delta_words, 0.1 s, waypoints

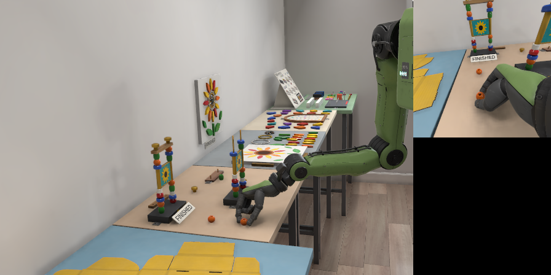R 81 539 1222, -39 79 -47, -77 0 64, 10, tips 15 29 125, 15 64 126, 6 43 74, -10 40 66. Base. Camera 554, -1 22 97, 100 6 0

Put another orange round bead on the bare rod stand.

R right 0 close 10t500505498i501495498m500500497r500500497 B500500500
